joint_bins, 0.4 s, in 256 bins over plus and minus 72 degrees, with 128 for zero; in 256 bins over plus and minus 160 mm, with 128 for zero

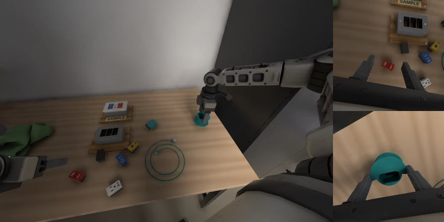R joints 102 68 -122 96 92 -69 -36, 428 -393 205, 0 0 -100, -89 46 -1, 78. L joints 25 59 -28 133 -126 80 28, 414 216 270, 48 -22 -85, -42 -91 0, 62. Torso joints 445. Base. Head -25 42. Camera 116 -36 624, 67 -32 -67, -43 -90 0

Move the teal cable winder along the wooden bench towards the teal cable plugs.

124 137 128 157 112 130 146 157 128 128 128 128 128 128 128 144 128 128 128 128 128 128
